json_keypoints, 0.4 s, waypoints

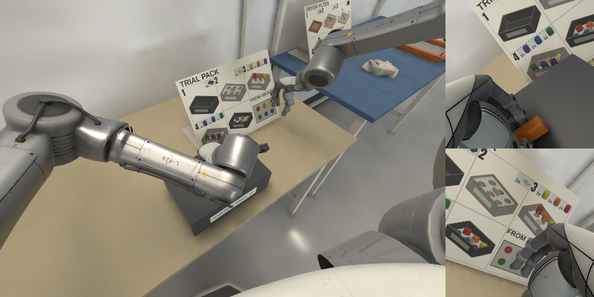R 614 -428 176, 0 0 -100, 100 -1 0, 40, tips 14 23 134, 26 79 136, 7 78 135, -11 44 71. L 475 -135 117, 1 0 -100, -96 -28 -1, 11, tips 16 -37 134, 26 -64 135, 7 -64 135, -12 -47 60. Base. Head -20 50. Camera 128 -31 658, 60 -22 -77, -34 -94 0
{"right": {"points": [614.0, -428.0, 295.5, 584.2, -427.6, 175.5, 643.9, -428.4, 175.5], "thumb": [14.0, 22.6, 134.1], "index": [25.7, 78.9, 135.8], "middle": [6.9, 78.4, 135.5], "ring": [-11.1, 43.7, 71.1]}, "left": {"points": [473.5, -135.1, 237.1, 460.0, -138.8, 117.0, 489.6, -130.3, 117.3], "thumb": [16.3, -36.8, 134.1], "index": [26.0, -63.6, 135.1], "middle": [7.2, -64.1, 135.3], "ring": [-11.5, -46.8, 60.2]}, "base": [0.0, 0.0, 0.000], "head": [-0.349, 0.874]}

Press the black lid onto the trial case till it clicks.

{"right": {"points": [613.8, -427.7, 295.8, 584.0, -427.3, 175.8, 643.8, -428.1, 175.8], "thumb": [13.8, 22.4, 133.9]}, "left": {"points": [473.1, -136.0, 234.0, 465.3, -137.7, 113.9, 484.5, -132.2, 114.2], "thumb": [17.3, -54.0, 128.0], "index": [24.1, -54.2, 131.8], "middle": [6.0, -57.3, 132.4], "ring": [-11.6, -46.9, 60.3]}, "base": [0.1, 0.2, 0.000], "head": [-0.347, 0.873]}
